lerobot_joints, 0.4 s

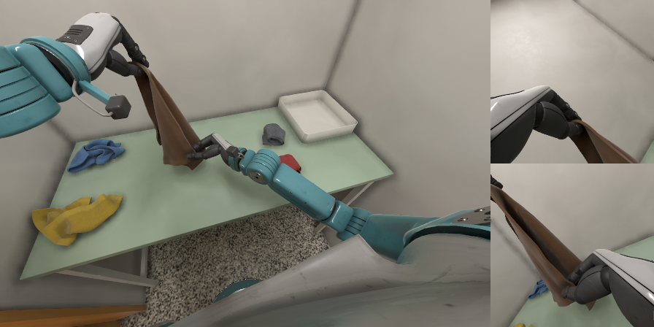R joints 20 21 -32 114 20 -34 86, 512 -9 970, 25 93 -28, 97 -26 0, 0, tips 15 36 125, 21 50 125, 2 48 126. L joints 104 39 -85 122 21 -58 80, 555 26 1202, 63 -32 -70, -63 32 -71, 0, tips 14 -38 125, 21 -50 126, 5 -51 126. Torso joints 308. Base. Head -22 52. Camera 138 -28 1356, 57 -23 -79, -38 -93 0
{"right_j1.pos": 19.5, "right_j2.pos": 20.5, "right_j3.pos": -32.5, "right_j4.pos": 114.0, "right_j5.pos": 20.0, "right_j6.pos": -34.4, "right_j7.pos": 85.5, "right_grip.pos": 0, "right_thumb_x.pos": 15.1, "right_thumb_y.pos": 36.4, "right_thumb_z.pos": 125.3, "right_index_x.pos": 21.3, "right_index_y.pos": 49.7, "right_index_z.pos": 125.5, "right_middle_x.pos": 2.2, "right_middle_y.pos": 47.8, "right_middle_z.pos": 125.6, "left_j1.pos": 103.8, "left_j2.pos": 38.9, "left_j3.pos": -85.3, "left_j4.pos": 122.2, "left_j5.pos": 21.2, "left_j6.pos": -58.4, "left_j7.pos": 79.5, "left_grip.pos": 0, "left_thumb_x.pos": 13.7, "left_thumb_y.pos": -38.0, "left_thumb_z.pos": 125.4, "left_index_x.pos": 21.2, "left_index_y.pos": -50.5, "left_index_z.pos": 125.7, "left_middle_x.pos": 4.7, "left_middle_y.pos": -50.8, "left_middle_z.pos": 125.7, "t1.pos": 307.7, "forward.pos": 0.0, "left.pos": 0.0, "turn_left.pos": 0.0, "pan.pos": -22.0, "tilt.pos": 52.1}

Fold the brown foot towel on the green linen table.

{"right_j1.pos": 19.5, "right_j2.pos": 20.5, "right_j3.pos": -32.5, "right_j4.pos": 114.1, "right_j5.pos": 20.0, "right_j6.pos": -34.4, "right_j7.pos": 85.5, "right_grip.pos": 0, "right_thumb_x.pos": 19.8, "right_thumb_y.pos": 73.1, "right_thumb_z.pos": 107.6, "right_index_x.pos": 17.9, "right_index_y.pos": 26.5, "right_index_z.pos": 113.4, "right_middle_x.pos": 5.6, "right_middle_y.pos": 36.0, "right_middle_z.pos": 118.7, "left_j1.pos": 103.9, "left_j2.pos": 38.9, "left_j3.pos": -85.3, "left_j4.pos": 122.3, "left_j5.pos": 21.2, "left_j6.pos": -58.4, "left_j7.pos": 79.5, "left_grip.pos": 0, "left_thumb_x.pos": 17.2, "left_thumb_y.pos": -62.7, "left_thumb_z.pos": 115.7, "left_index_x.pos": 19.8, "left_index_y.pos": -35.7, "left_index_z.pos": 119.7, "left_middle_x.pos": 5.0, "left_middle_y.pos": -43.7, "left_middle_z.pos": 122.2, "t1.pos": 307.7, "forward.pos": 0.1, "left.pos": -0.1, "turn_left.pos": 0.0, "pan.pos": -21.9, "tilt.pos": 52.1}
